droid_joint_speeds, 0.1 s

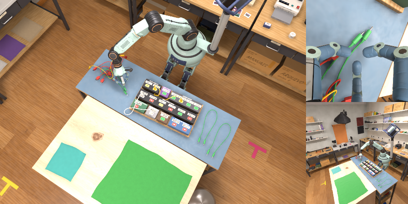R joints 35 37 88 44 55 -55, 515 -228 55, 30 39 -87, 95 -19 25, 24, tips 0 -20 133, 17 10 132, -18 10 133. Torso joints 255. Base. Camera 1095 351 1626, -34 -18 -92, -52 85 2

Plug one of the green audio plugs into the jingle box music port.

[0.01, 0.15, -0.16, 0.01, 0.18, -0.21, 0.83, 0.000, 0.000, 0.000, 0.000, 0.000, 0.000, 0.000, 0.000, 0.000, 0.000, 0.000, 0.000, 0.00]
